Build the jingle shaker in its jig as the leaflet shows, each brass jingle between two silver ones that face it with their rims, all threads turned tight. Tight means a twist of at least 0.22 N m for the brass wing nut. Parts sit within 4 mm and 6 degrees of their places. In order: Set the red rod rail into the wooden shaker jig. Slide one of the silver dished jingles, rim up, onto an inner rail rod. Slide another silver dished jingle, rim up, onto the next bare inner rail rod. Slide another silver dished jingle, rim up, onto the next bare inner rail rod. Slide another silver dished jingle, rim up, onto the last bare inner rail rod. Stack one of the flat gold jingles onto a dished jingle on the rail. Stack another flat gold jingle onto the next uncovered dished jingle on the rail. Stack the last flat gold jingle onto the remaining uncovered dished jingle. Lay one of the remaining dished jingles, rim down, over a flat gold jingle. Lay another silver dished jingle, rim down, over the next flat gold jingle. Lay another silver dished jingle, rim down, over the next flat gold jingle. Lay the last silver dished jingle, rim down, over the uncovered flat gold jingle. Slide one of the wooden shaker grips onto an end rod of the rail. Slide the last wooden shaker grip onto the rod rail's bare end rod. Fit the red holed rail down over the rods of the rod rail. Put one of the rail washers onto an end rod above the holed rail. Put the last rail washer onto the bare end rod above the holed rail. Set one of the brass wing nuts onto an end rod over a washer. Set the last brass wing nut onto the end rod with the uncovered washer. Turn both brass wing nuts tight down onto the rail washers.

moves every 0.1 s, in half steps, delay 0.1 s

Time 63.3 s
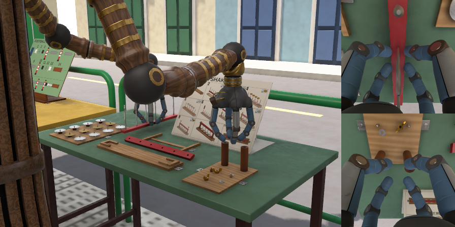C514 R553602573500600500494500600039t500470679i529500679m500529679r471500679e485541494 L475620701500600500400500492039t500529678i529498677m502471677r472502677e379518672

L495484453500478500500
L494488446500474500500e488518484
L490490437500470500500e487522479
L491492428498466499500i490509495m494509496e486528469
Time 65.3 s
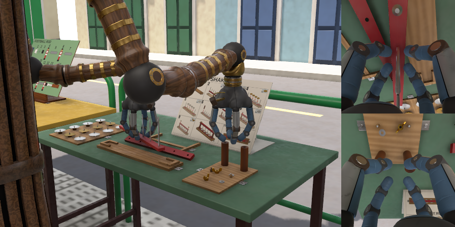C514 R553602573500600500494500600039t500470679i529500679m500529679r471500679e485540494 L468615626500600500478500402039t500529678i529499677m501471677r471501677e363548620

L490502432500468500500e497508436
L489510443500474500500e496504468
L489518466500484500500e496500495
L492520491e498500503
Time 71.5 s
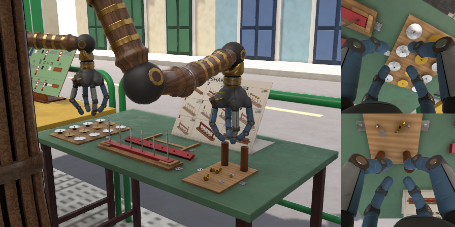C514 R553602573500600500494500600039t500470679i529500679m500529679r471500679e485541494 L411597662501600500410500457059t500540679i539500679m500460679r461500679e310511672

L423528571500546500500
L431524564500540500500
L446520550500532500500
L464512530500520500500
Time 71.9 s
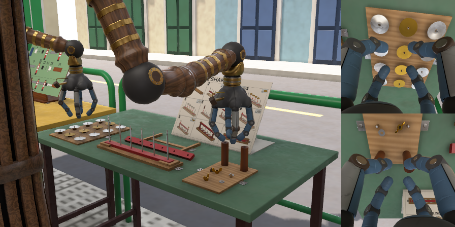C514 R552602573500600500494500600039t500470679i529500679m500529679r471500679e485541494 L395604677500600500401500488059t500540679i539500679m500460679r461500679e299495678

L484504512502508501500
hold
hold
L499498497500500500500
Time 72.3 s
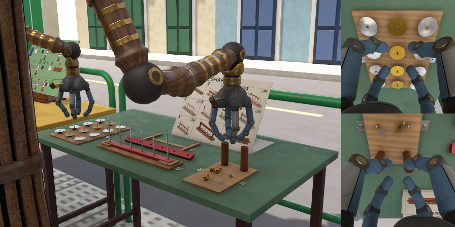C514 R552602573500600500494500600039t500470679i529500679m500529679r471500679e485541494 L392605679500600500400500494059t500540679i539500679m500460679r461500679e297491679

L499498497
hold
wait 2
L502498497
L505498496
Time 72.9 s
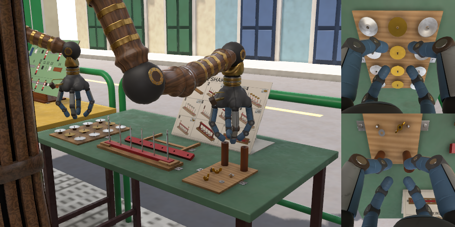C514 R552602573500600500494500600039t500470679i529500679m500529679r471500679e485541494 L392605679500600500400500494059t500540679i539500679m500460679r461500679e297491679

hold
hold
L491492500
L483488502
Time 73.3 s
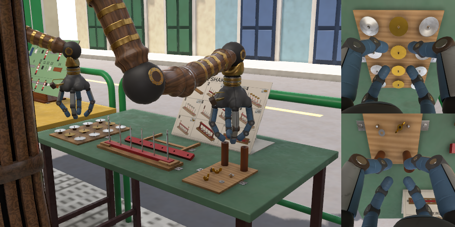C514 R552602573500600500494500600039t500470679i529500679m500529679r471500679e485541494 L392605679500600500400500494059t500540679i539500679m500460679r461500679e297492679

L465504505
L446524510
L430538513
L423544514
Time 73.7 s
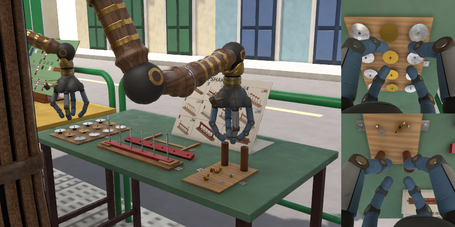C514 R552602573500600500494500600039t500470679i529500679m500529679r471500679e485541494 L383607681500600500400500494059t500540679i539500679m500460679r461500679e292489677

L434550511
L451554509
L474546506
L490532501
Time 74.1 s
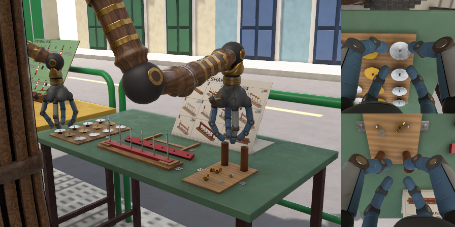C514 R552602573500600500495500600039t500470679i529500679m500529679r471500679e485541494 L371619684500600500400500494059t500540679i539500679m500460679r461500679e285489671

L499524497
L500522496
L499512497
hold
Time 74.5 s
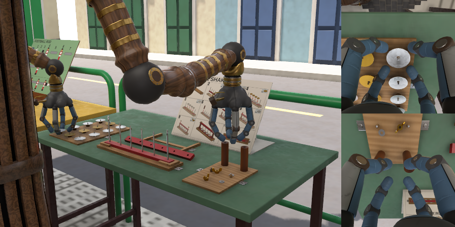C514 R552602573500600500495500600039t500470679i529500679m500529679r471500679e485540494 L370624684500600500400500494059t500540679i539500679m500460679r461500679e287492670

L499498497
hold
Lt500497500i497500500m500503500r503500500
Lt500495500i495500500m500505500r505500500
Lt500495500i495500500m500505500r505500500
Lt500495500i495500500m500505500r505500500
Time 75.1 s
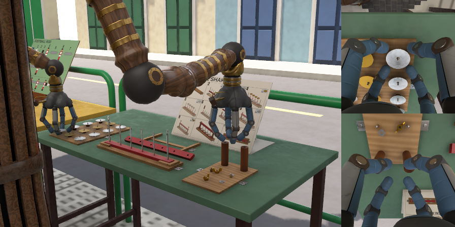C514 R552602574500600500494500600039t500470679i529500679m500529679r471500679e485540494 L370624684500600500400500494054t500537679i537500679m500463679r463500679e287493670

Lt500497499i496500499m500504499r504500499
Lt500496498i494500497m500507497r507500497
Lt500499499i498500499m500502499r502500499
Lt500496499i495500498m500506498r505500498
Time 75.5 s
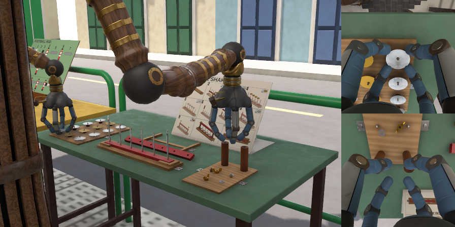C514 R552602573500600500494500600039t500470679i529500679m500529679r471500679e485540494 L370624684500600500400500494046t500532678i533500678m500467678r468500678e287493670

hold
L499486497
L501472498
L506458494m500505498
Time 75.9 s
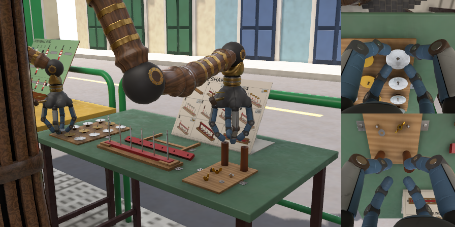C514 R552602574500600500494500600039t500470679i529500679m500529679r471500679e485541494 L370623684500600500400500494044t500532678i532500678m500468678r468500678e286492670

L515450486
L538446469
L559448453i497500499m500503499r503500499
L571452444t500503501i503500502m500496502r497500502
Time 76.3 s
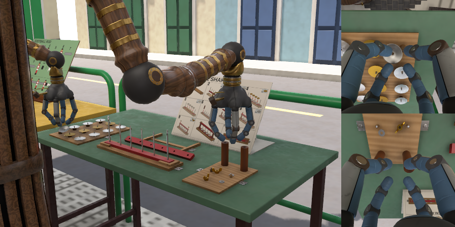C514 R552602573500600500494500600039t500470679i529500679m500529679r471500679e485540494 L374613681500600500400500494037t500529677i529500677m500472677r472500677e285489672

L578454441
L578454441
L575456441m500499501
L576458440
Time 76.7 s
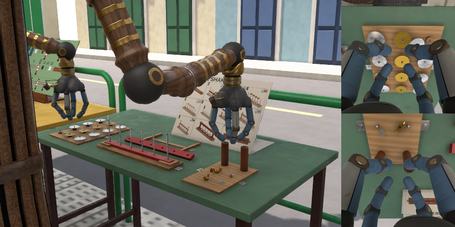C514 R553602573500600500495500600039t500470679i529500679m500529679r471500679e485540494 L391603669500600500400500494043t500532678i531500678m500469678r469500678e294494675

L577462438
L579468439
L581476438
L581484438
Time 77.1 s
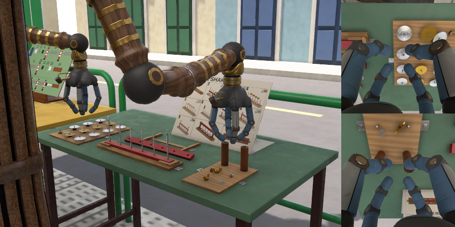C514 R552602573500600500494500600039t500470679i529500679m500529679r471500679e485541494 L408595656500600500400500494044t500532678i531500678m500468679r469500679e309502678

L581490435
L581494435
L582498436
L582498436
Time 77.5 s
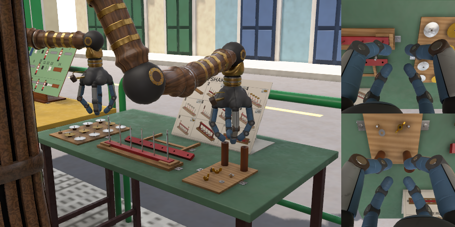C514 R553602573500600500494500600039t500470679i529500679m500529679r471500679e485541494 L426592643500600500400500494044t500532678i531500678m500468679r469500679e329513677

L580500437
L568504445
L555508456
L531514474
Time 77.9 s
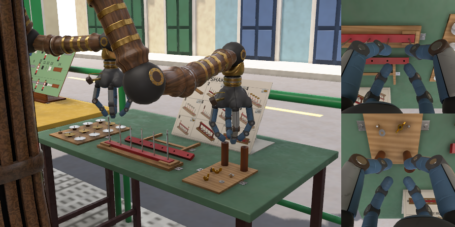C514 R553602573500600500494500600039t500470679i529500679m500529679r471500679e485541494 L444593630499600500400499494044t500532678i531500678m500468679r469500679e349522672

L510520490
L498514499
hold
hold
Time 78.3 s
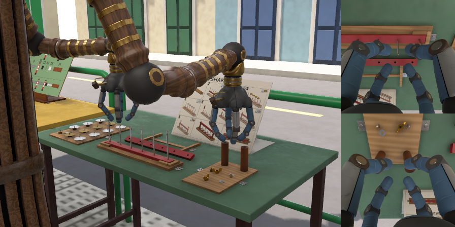C514 R553602573500600500494500600039t500470679i529500679m500529679r471500679e485541494 L449596626500600500400500494044t500532678i531500678m500468679r469500679e354525669

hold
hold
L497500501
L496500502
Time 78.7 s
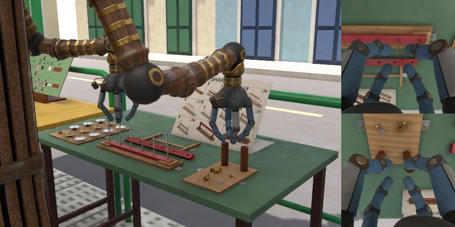C514 R553602573500600500495500600039t500470679i529500679m500529679r471500679e485541494 L449596626500600500400500494044t500532678i531500678m500468679r469500679e353525669

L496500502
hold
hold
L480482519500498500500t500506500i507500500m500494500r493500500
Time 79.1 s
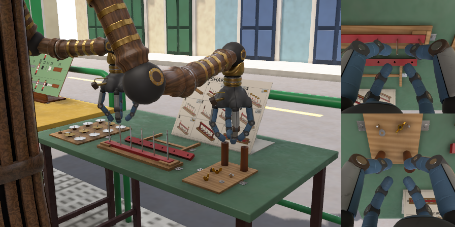C514 R553602573500600500494500600039t500470679i529500679m500529679r471500679e485541494 L448596627500600500400500494044t500532678i531500678m500468679r469500679e353525669

L462464538500496500500t500508500i509500500m500492500r491500500
L448456555500494500500e444466533
L443456560500492500500
L452470551500492500500
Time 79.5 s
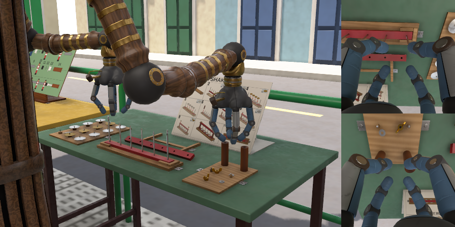C514 R553602573500600500494500600039t500470679i529500679m500529679r471500679e485540494 L440589636500600500400501491058t500539678i539500678m500461679r461500679e345520673

L463490536
L461506540499496502500
L451514553499492502500
L440526565500490500500
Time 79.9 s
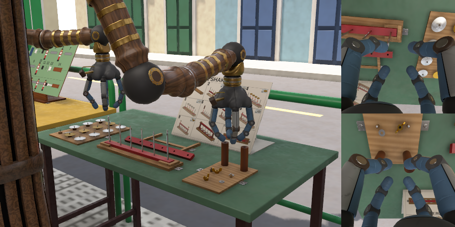C514 R553602573500600500494500600039t500470679i529500679m500529679r471500679e485540494 L431588645500600500401500486060t500540678i540500679m500460679r460500679e333515676

L432536574500492500500
L428538578500492500500
L428538578500490500500
L429540577500490500500
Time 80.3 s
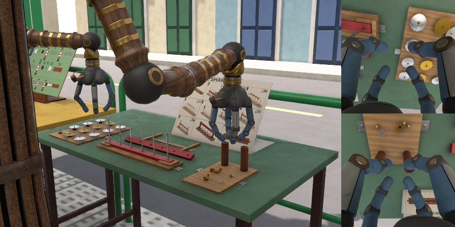C514 R552602573500600500494500600039t500470679i529500679m500529679r471500679e485540494 L416595662501600500402500479060t500540678i540500679m500460679r460500679e316510676

L431540576502490501500
L431538576502490501500
L431538573500490500500
L430538575500490500500
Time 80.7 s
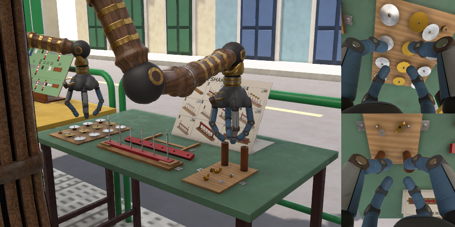C514 R552602573500600500495500600039t500470679i529500679m500529679r471500679e485540494 L401605678500600500404500472060t500540678i540500679m500460679r460500679e303504673

L430538575500490500500
L433542572502492501500
L443548564502492501500
L464548539
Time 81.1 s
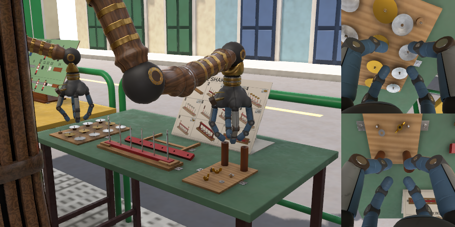C514 R552602573500600500494500600039t500470679i529500679m500529679r471500679e485540494 L386614695500600499406500465060t500540678i540500679m500460679r460500679e295501670

L485542514
L496536500
L499528497
L500514496
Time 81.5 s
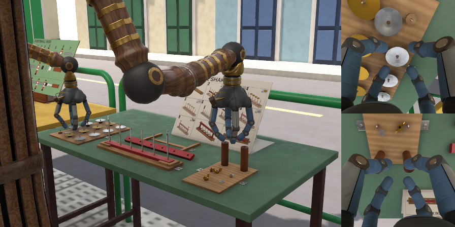C514 R552602574500600500494500600039t500470679i529500679m500529679r471500679e485540494 L383624699500600499407500464060t500540678i540500679m500460679r460500679e296504668

L499502497
hold
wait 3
L502498497
hold
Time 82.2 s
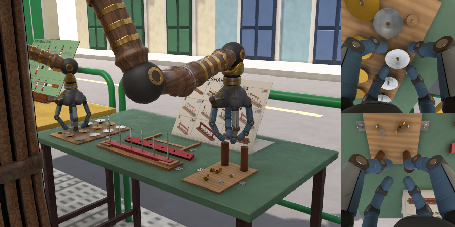C514 R552602573500600500494500600039t500470679i529500679m500529679r471500679e485540494 L383625698500600500407500464060t500540678i540500679m500460679r460500679e296505668

hold
hold
Lt500496500i496500500m500505500r505500500
hold
Lt500496500i496500500m500506500
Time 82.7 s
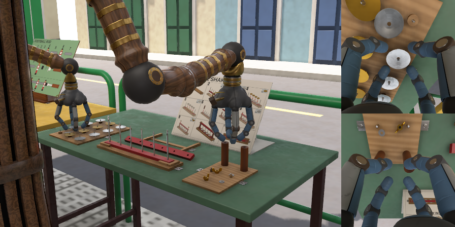C514 R552602573500600500494500600039t500470679i529500679m500529679r471500679e485540494 L383625698500600500407500464058t500539678i539500679m500461679r461500679e296505668

Lt500496500i496500500m500505499r505500500
Lt500496500i496500500
Lt500499500i498500499m500503499r502500499
Lt500498499i496500498m500507498r505500498
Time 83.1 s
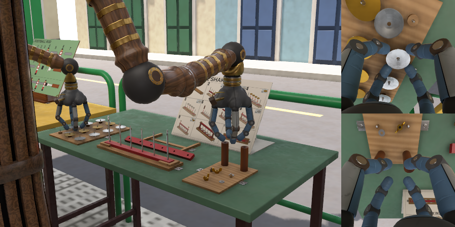C514 R552602573500600500494500600039t500470679i529500679m500529679r471500679e485540494 L383625698500600500407500464047t500534679i534500679m500467679r467500679e296505668

hold
L499490497t500496498i495500499r505500498
L499478497i496500499
L503464495e494482510
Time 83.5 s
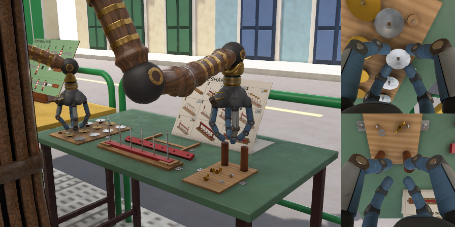C514 R552602573500600500494500600039t500470679i529500679m500529679r471500679e485540494 L383624698500600500407500464046t500534679i533500678m500469679r468500678e296505668

L510454487e493480512
L524450470500502500500
L543454449500506500500
L559458432500510500500
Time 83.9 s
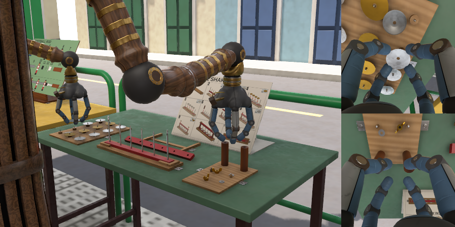C514 R552602573500600500494500600039t500470679i529500679m500529679r471500679e485540494 L386615695500600500406500465045t500534678i533500678m500469679r468500678e294501669

L567462423500510500500
L567464423500508500500
L567464423498508499500
L564464424498510499500
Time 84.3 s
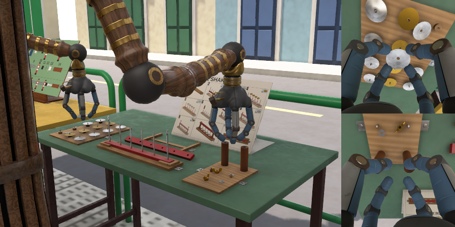C514 R552602573500600500495500600039t500470679i529500679m500529679r471500679e485540494 L400607680500600500404500471045t500534678i533500678m500469679r468500678e301504672

L564464424500510500500
L566464425500510500500
L566464425500510500500
L565466422500508500500
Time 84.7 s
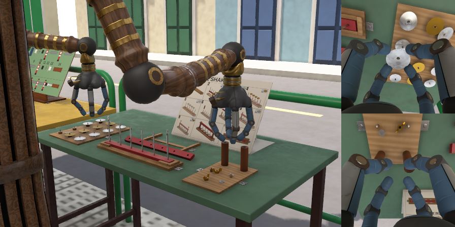C514 R552602573500600500494500600039t500470679i529500679m500529679r471500679e485540494 L414599664500600500402500478045t500534678i533500678m500469679r468500678e312509674

L564466424500508500500
L565470422500510500500
L567476423500510500500m499506498r503501499
L568484421500510500500
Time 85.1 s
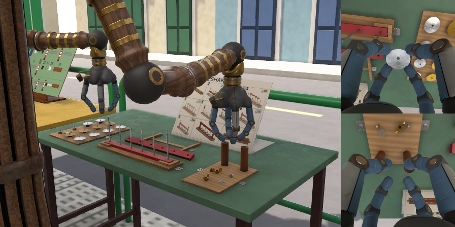C514 R553602573500600500494500600039t500470679i529500679m500529679r471500679e485540494 L429591647500600500401500485045t500534678i533500678m500469679r468500678e329515675

L566492420498510499500
L559506428498508499500e582526482
L549520443501508498500
L531530462
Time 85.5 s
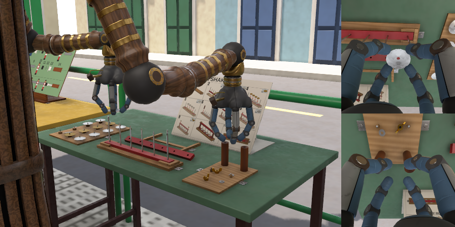C514 R553602573500600500494500600039t500470679i529500679m500529679r471500679e485540494 L444590631499600500400499492045t500534678i533500678m500469679r468501678e348522672

L513530482
L499522497
hold
hold
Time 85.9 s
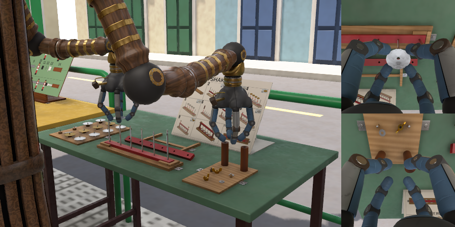C514 R553602573500600500494500600039t500470679i529500679m500529679r471500679e485541494 L449596626499600500400499494045t500534678i533500678m500469679r468501678e354525669

L498498499
hold
L498504499
L498514499
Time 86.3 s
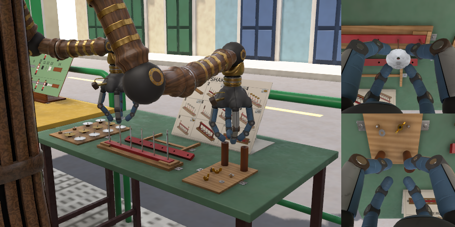C514 R553602573500600500494500600039t500470679i529500679m500529679r471500679e485541494 L449596626500600500400500494045t500534678i533500678m500469679r468501678e354525669

L498522499
L498526499
L496540500i496501499r503500499
L496562500
